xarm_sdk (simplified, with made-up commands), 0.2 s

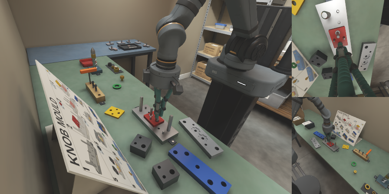R 505 -13 890, 0 0 -100, -87 -50 0, 8. Base. Camera 833 315 1266, -52 -66 -55, -81 58 7
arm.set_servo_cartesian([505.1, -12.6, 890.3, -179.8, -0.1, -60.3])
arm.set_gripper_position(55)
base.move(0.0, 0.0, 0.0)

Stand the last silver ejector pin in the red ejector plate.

arm.set_servo_cartesian([504.2, -12.2, 885.3, -179.8, -0.1, -60.3])
arm.set_gripper_position(3)
